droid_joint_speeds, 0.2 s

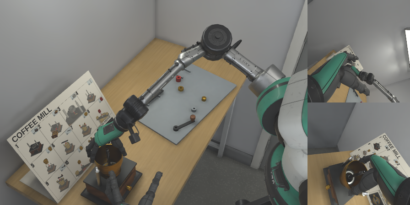R joints -52 141 46 94 85 -37 49, 610 -172 181, 0 0 -100, 98 19 0, 94, tips 15 -8 124, 24 101 125, 6 101 126, -10 43 56, -22 42 51. L joints 27 23 -5 121 79 -51 71, 499 56 396, -4 -98 17, -99 6 12, 96, tips 15 12 123, 21 -106 124, 4 -106 125, -13 -107 122, -28 -104 102. Torso joints 249. Base. Camera 448 534 1096, 1 -73 -69, -100 -1 0

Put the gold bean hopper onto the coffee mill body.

[0.01, 0.01, -0.02, 0.02, -0.06, 0.00, 0.05, 0.18, 0.000, 0.000, 0.000, 0.000, 0.000, 0.000, 0.000, 0.000, 0.000, 0.000, 0.000, 0.000, 0.000, 0.000, 0.000, 0.00, 0.00, 0.00, 0.00, 0.00, 0.00, 0.00, 0.00, 0.000, 0.000, 0.000, 0.000, 0.000, 0.000, 0.000, 0.000, 0.000, 0.000, 0.000, 0.000, 0.000, 0.000, 0.000, 0.000, 0.000, 0.000, 0.00]
